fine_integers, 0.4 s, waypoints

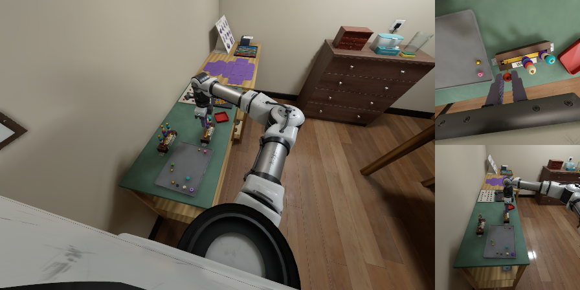R 770 228 134, 0 0 -100, 100 -1 0, 16. Base. Camera 243 19 664, 60 16 -79, 25 -97 0
76994,22829,13384,-22290,-22098,-49,1584,0,0,0

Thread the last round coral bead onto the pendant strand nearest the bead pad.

76963,22864,10209,-22292,-22095,-46,1169,-1,-10,-1
